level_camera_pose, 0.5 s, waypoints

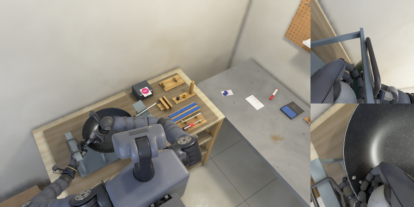R -363 1299 725, -68 49 -54, 9 79 61, 0, tips 17 36 105, 19 54 108, 6 44 70, -10 40 62, -21 40 56. L -366 1302 724, 78 -38 50, 43 -25 -86, 0, tips 18 -37 106, 19 -54 108, 7 -44 66, -10 -42 59, -22 -41 53. Base. Camera 1478, 1 78 62, 100 -2 0
R409825431432549446509579561000t500500500i500500500m500500500r500500500l500500500 L409826431578462550543475414000t500500500i500500500m500500500r500500500l500500500 B500500500

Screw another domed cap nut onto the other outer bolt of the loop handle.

R409825431433549445553584511000t500503499i501496498m500501496r499501497l500501498 L409825431578462550543475413000t501496498i501504498m500500501
